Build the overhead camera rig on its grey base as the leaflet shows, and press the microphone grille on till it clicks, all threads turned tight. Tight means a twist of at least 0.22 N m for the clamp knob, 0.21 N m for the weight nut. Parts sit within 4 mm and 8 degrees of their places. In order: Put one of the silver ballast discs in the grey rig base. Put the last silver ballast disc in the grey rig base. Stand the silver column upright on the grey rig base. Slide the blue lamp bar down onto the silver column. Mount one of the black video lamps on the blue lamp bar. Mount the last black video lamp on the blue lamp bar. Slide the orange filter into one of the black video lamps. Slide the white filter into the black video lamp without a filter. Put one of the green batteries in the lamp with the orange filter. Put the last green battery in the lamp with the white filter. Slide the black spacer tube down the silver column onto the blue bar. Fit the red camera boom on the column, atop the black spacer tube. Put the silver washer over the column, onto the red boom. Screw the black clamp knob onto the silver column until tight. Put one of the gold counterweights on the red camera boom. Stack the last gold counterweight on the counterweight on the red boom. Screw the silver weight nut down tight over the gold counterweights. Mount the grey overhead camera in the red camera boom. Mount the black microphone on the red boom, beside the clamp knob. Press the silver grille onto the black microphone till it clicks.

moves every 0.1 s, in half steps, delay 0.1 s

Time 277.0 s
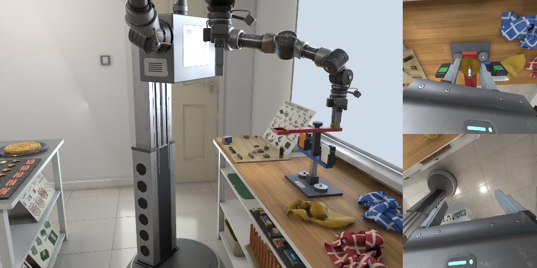C515 R513521493500600500498500400110e453434503 L648589610500600500490500400043e597502643

L500502500500500500510
hold
hold
hold
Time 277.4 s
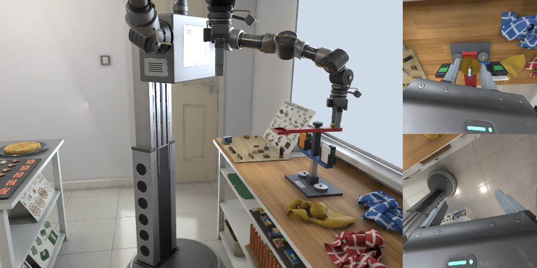C515 R513522493500600500498500400110e453434503 L648589610499600500490500400053e597502643

hold
hold
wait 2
L499476502
L498454504
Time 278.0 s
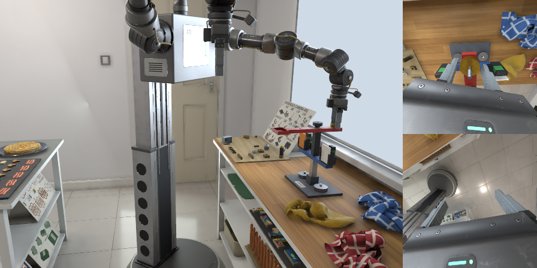C515 R514522493500600500498500400110e453434503 L648589610500600500490500400053e597502643

L492448510500504500500
L480458522499508502500
L464476539499510502500
L453492556500512500500
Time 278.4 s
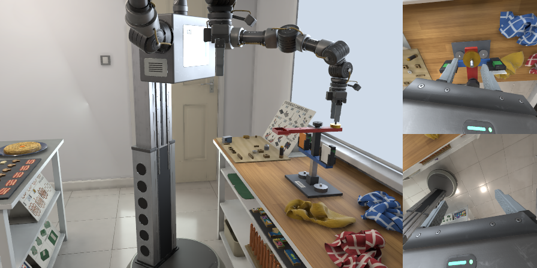C515 R514522493500600500498500400110e453434503 L647580612500600500488500401053e601493650

L440510572500516500500
L432524585500520500500
L430536590499522502500
L432542591499524502500
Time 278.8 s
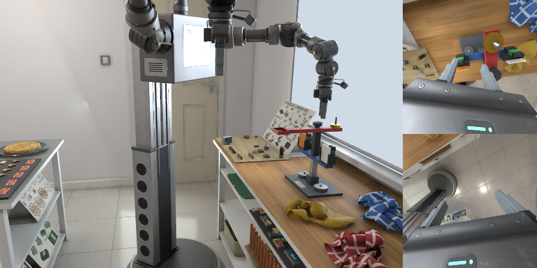C515 R514521493500600500498500400110e453434503 L634582628501600500475500403053e609490681

L434546592501524503500e504512599
L435548594501524503500e497514592
L439548594501524503500
L442550593499526502500
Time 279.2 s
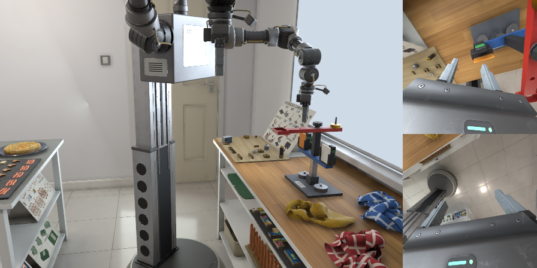C515 R514522493500600500498500400110e453434503 L621591646500600500459500409053e609493700

L443550595500528500500
L445548596500528500500
L447548597500528500500
L449548598499528502500
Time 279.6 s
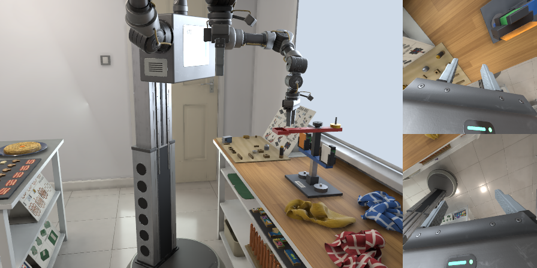C515 R514522493500600500498500400110e453434503 L611600663500600500444500417053e606497714

L450548599500528500500
L452546599500528500500
L454546605500530500500
L457544603500528500500
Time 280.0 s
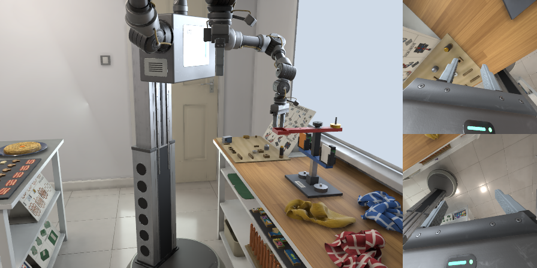C515 R514522493500600500498500400110e453434503 L601610683500600501429500430053e599503731

L457544603500528500500e438524587
L459542604500528500503e433522583
L462540608500530500500
L464540607500530500500
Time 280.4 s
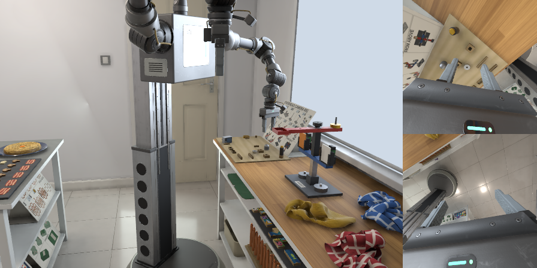C515 R514522493500600500498500400110e453434503 L591620707500600501415500447056e584507752

L466540607500528500500
L468538608500528500500
L469536611500528500500
L470536613500528500500
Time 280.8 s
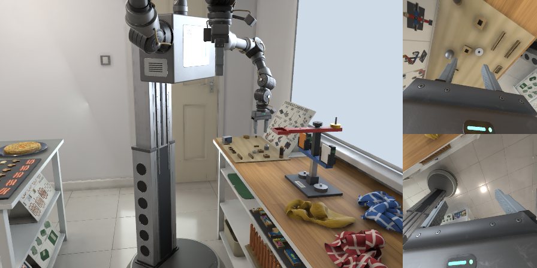C515 R514521493500600500498500400110e453434503 L585628729500600501406500466056e573506762

L475532613498526499500
L477532614500526500500
L479530613500524500500
L483528614501524498500
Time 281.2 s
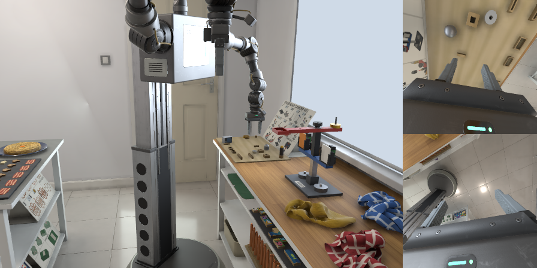C515 R513521493500600500498500400110e453434503 L580635752500600501401500483056e568505766

L484524617501522498500e484512506
L487524614500522500500e490520502
L488524618500520500500e494530498
L495522617500520500500
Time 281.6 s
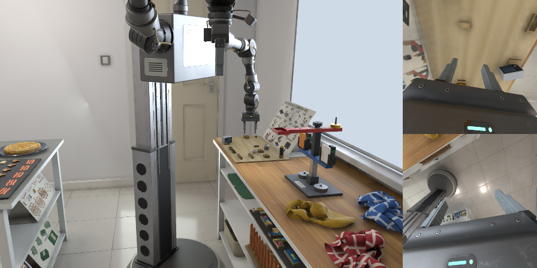C515 R514522493500600500498500400110e453434503 L577640775500600501400500499056e566510767

L497520616500514500500
L502518611501510498500
L504516590
L504514564
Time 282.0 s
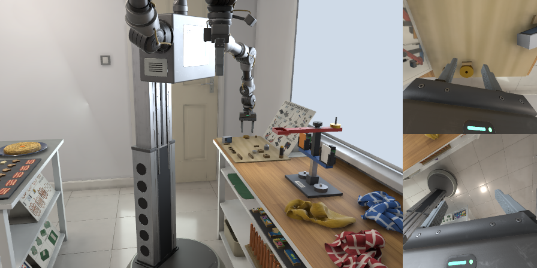C515 R514521493500600500498500400110e453434503 L577644798500600501400500509056e565521765

L502512538
L500510520500500500500
L501506507
hold
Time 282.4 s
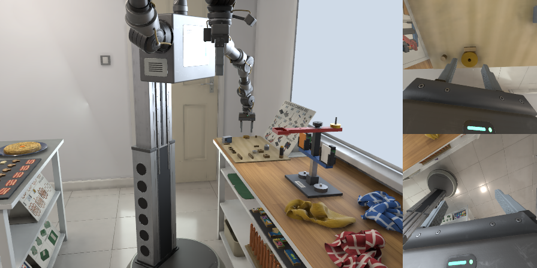C515 R513521493500600500498500400110e453434503 L577647805500600500400500509056e561528764

hold
hold
hold
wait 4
L500518500
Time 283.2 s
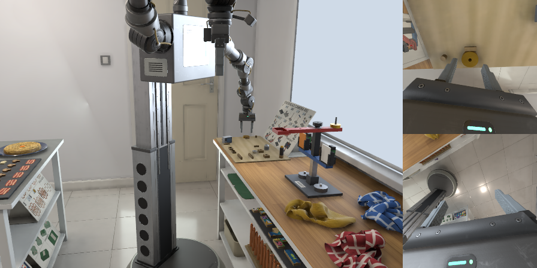C515 R514522493500600500498500400110e453434503 L577647805500600500400500509056e561528764

L501538498500498500500
L499546497
L500540500
L498524499500500500500
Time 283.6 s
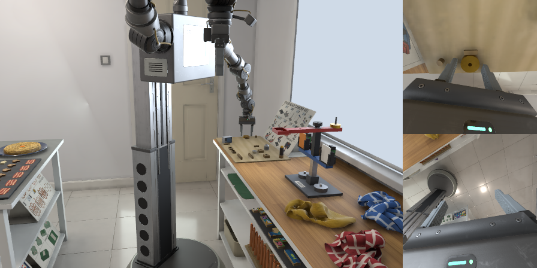C515 R514521493500600500498500400110e453434503 L577654805500600500400500508056e556540761

hold
hold
L500498500500500500494
hold
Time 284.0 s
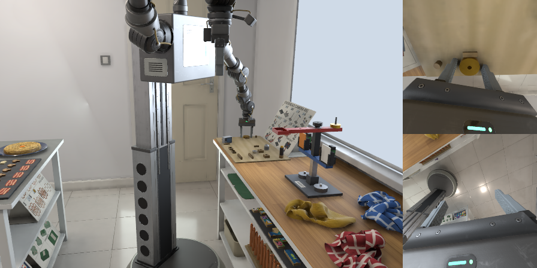C515 R514522493500600500498500400110e453434503 L577655804500600500400500508056e555542760

hold
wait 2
L500500500
hold
hold
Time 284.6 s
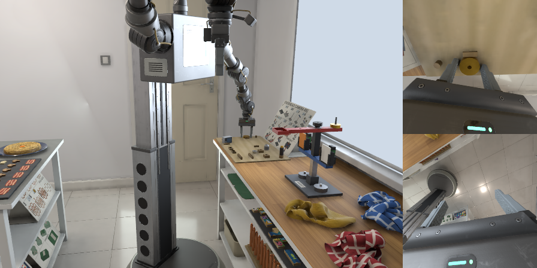C515 R514521493500600500498500400110e453434503 L577655805500600500400500508050e555542760

hold
L500500500500500500460
L500500500500500500460
L500500500500500500490
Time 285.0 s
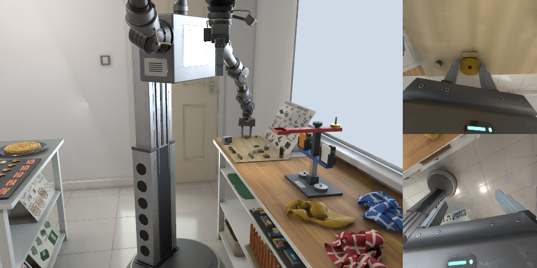C515 R514522493500600500498500400110e453434503 L577655805500600500400500508042e555542760

L500500500500500500490
L500500500500500500490
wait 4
L503482497
L506466492
L511458474
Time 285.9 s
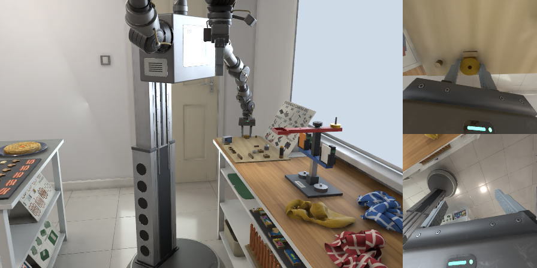C515 R514521493500600500498500400110e453434503 L578653804500600500400500508042e559536761

L514464450500500500500
L526468422e544416509
L532474403
L537478390
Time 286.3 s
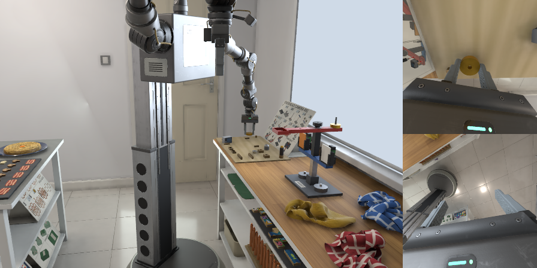C515 R514522493500600500498500400110e454434503 L582646790500600501400500508042e568520763

L540480389
L542480388
L540478387
L540476387500498500500
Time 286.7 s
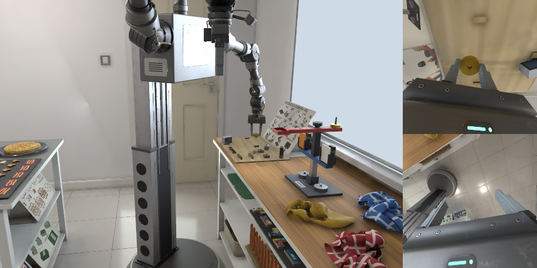C515 R514521493500600500498500400110e454434503 L590642768500600501400500508042e571512763

L540474389500496500500
L540474387498488499500
L540472389497478501500
L539470391499472502500
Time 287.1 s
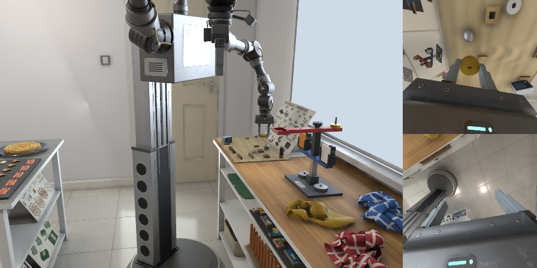C515 R514521493500600500498500400110e454434503 L598637745500600500400500500042e575511760

L539468391500470500500
L539466391500468500500
L539462391500468500500
L539460391500466500500e547502450
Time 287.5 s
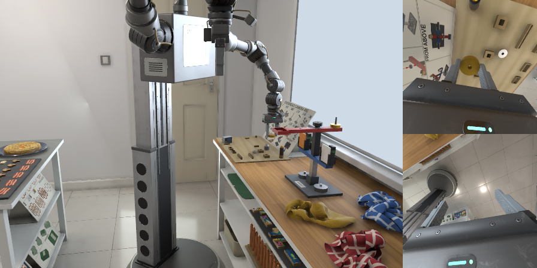C515 R514521493500600500498500400110e454434503 L606630723500600500402500478042e581512753

L537458394500464500500
L538456392500462500500
L537456396500462500500
L537454394500462500500
